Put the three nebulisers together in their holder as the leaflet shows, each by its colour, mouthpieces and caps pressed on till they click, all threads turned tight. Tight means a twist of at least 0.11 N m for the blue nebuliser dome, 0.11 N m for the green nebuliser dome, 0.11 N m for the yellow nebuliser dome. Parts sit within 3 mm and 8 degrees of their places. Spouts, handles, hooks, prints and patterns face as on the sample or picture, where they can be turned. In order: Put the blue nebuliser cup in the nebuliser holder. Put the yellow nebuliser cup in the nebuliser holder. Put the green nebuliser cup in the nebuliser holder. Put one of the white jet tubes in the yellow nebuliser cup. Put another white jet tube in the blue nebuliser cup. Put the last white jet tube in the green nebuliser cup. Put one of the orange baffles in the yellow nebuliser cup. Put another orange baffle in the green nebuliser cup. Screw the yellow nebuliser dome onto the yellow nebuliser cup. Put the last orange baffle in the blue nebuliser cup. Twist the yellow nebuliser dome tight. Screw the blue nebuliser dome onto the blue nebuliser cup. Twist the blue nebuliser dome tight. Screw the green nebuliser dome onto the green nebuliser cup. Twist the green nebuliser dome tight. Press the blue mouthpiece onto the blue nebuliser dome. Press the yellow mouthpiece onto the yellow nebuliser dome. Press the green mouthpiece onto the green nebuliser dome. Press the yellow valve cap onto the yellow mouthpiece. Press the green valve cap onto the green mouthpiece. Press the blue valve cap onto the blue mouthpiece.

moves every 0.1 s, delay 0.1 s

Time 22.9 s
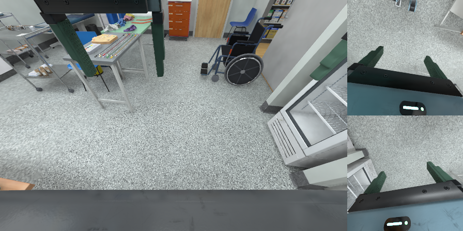C550 R594536307501600500400501501110e624491237 L478529298500600501400500500110e410510293 E500550

B534498519
B530498517
B527498515
B523498513
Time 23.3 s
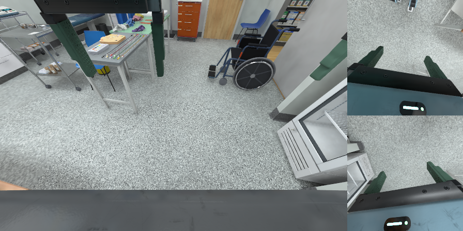C550 R594536307501600500400501501110e624491237 L478529298500600501400500500110e411510293 E500550

B519499511
B514499509
B510499506
B507499504
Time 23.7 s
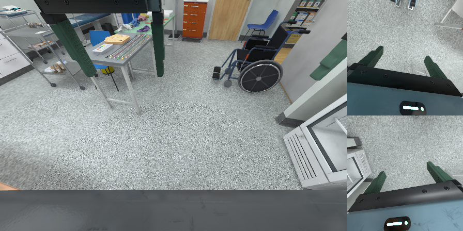C550 R594536307501600500400501501110e625491237 L478529298500600500400500500110e411510293 E500550

hold
B503500502
B506500505
B511499510
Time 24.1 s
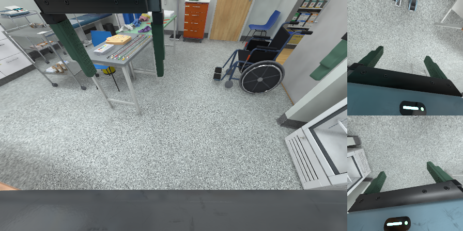C550 R594536307501600500400501501110e624491237 L478529298500600501400500500110e411510294 E500550

B516499514
B522498517
B527498521
B531498525
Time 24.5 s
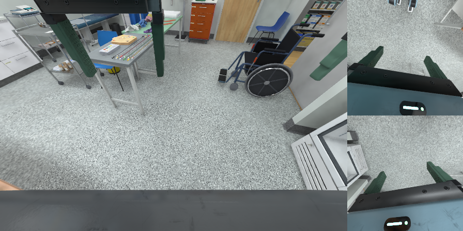C550 R594536307501600500400501501110e624491237 L478529298500600501400500500110e410510294 E500550

B535498529
B539497532
B544497536
B548497539
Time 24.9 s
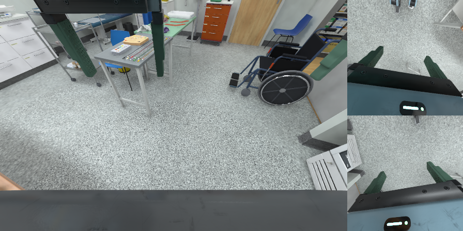C550 R594536307501600500400501501110e624491237 L478529298500600501400500500110e410510294 E500550

B552497542
B555497544
B557498547
B561498550
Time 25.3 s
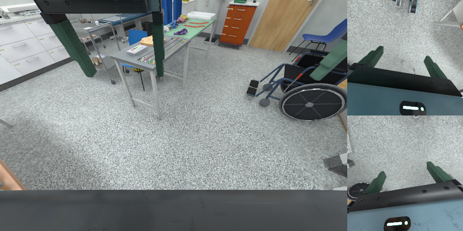C550 R594536307501600500400501501110e624491237 L478529298500600501400500500110e410510294 E500550

B564497552
B567497555
B568497556
B570497557
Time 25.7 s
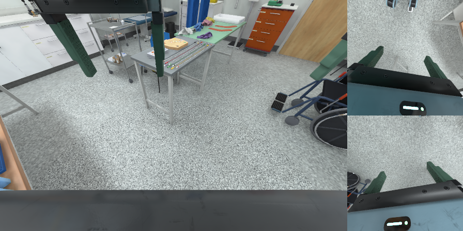C550 R594536307501600500400501501110e624491230 L478529298500600501400500500110e412510291 E500550

B572497559
B573497560
B574498561
B574498560
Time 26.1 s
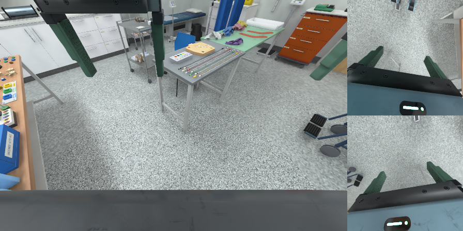C550 R594536307501600500400501501110e624491237 L478529298500600501400500500110e410510293 E500550

B574497560
B574497560
B574497560
B574497561
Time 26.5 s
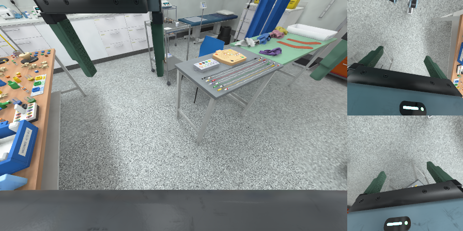C550 R594536307501600500400501501110e624491230 L478529298500600501400500500110e412510292 E500550

B572497560
B570498557
B569498556
B567497554
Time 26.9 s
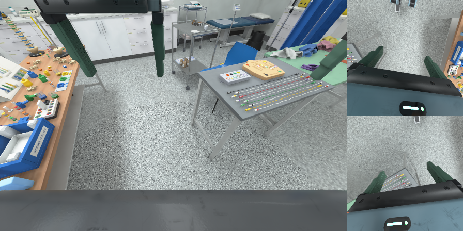C550 R594536307501600500400501501110e624491237 L478529298500600501400500500110e410510293 E500550

B565497553
B562497551
B559497549
B557497547
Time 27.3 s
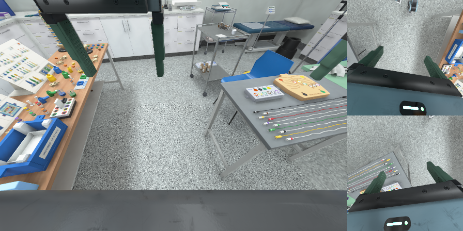C550 R594536307501600500400501501110e624491237 L478529298500600501400500500110e410510293 E500550

B553497543
B548497539
B545497537
B541498533
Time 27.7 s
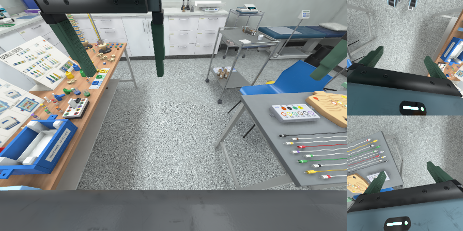C550 R594536307501600500400501501110e624491236 L478529298500600500400500500110e410510293 E500550

B537498530
B532498527
B528498523
B523498519
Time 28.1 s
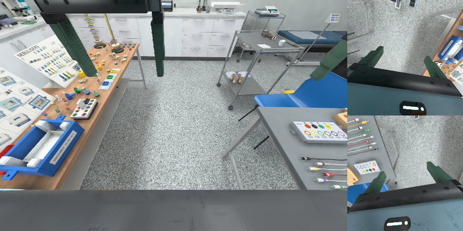C550 R594536307501600500400501501110e624491237 L478529298500600500400500500110e411510293 E500550

B518498515
B513499511
B508499507
B504500503
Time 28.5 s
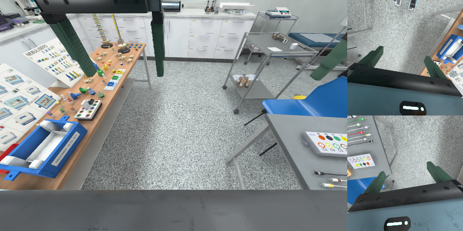C550 R594536307501600500400501501110e624491236 L478529298500600500400500500110e411510293 E500550

hold
hold
hold
hold
